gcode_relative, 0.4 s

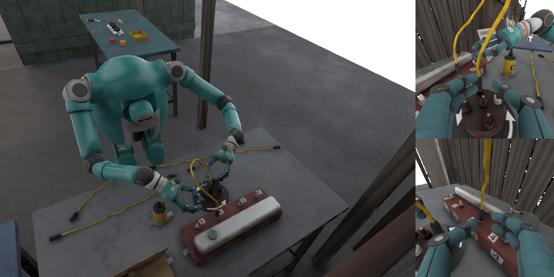R 670 27 144, 69 65 -34, 70 -71 7, 24, tips 0 -21 146, 12 20 146, -12 20 146. L 578 151 136, 47 -84 -28, -88 -46 -8, 24, tips 0 21 146, 12 -20 147, -12 -20 147. Base. Camera 1148 -280 1006, -61 42 -67, 51 86 6

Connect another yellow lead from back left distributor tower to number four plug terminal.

T1 G91 G1 X-43.5 Y-76.9 Z21.1 A-12.1 B11.2 C6.2 S23.5
T2 G91 G1 X-22.5 Y-10.5 Z10.2 A13.5 B6.9 C-2.4 S24.1
